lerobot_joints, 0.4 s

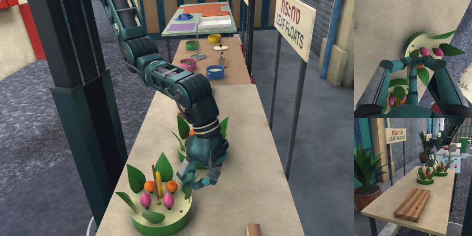R joints 34 32 61 7 -72 144, 469 -290 141, -32 -11 -94, -95 3 31, 7, tips 0 -11 152, 11 6 151, -11 6 151. Torso joints 839. Base. Camera 690 -760 629, -40 77 -50, 90 42 -8
{"j1.pos": 33.6, "j2.pos": 31.9, "j3.pos": 60.9, "j4.pos": 7.1, "j5.pos": -71.5, "j6.pos": 143.6, "grip.pos": 5, "thumb_x.pos": 0.0, "thumb_y.pos": -11.4, "thumb_z.pos": 152.0, "index_x.pos": 10.6, "index_y.pos": 6.1, "index_z.pos": 150.6, "middle_x.pos": -10.8, "middle_y.pos": 6.2, "middle_z.pos": 150.6, "t1.pos": 839.4, "forward.pos": 0.0, "left.pos": 0.0, "turn_left.pos": 0.0}

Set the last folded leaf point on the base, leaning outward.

{"j1.pos": 36.7, "j2.pos": 33.9, "j3.pos": 55.9, "j4.pos": 4.6, "j5.pos": -69.0, "j6.pos": 150.9, "grip.pos": 0, "thumb_x.pos": 0.0, "thumb_y.pos": -1.2, "thumb_z.pos": 147.2, "index_x.pos": 8.3, "index_y.pos": -1.0, "index_z.pos": 147.9, "middle_x.pos": -9.7, "middle_y.pos": 0.2, "middle_z.pos": 149.6, "t1.pos": 839.4, "forward.pos": 0.0, "left.pos": 0.0, "turn_left.pos": 0.0}
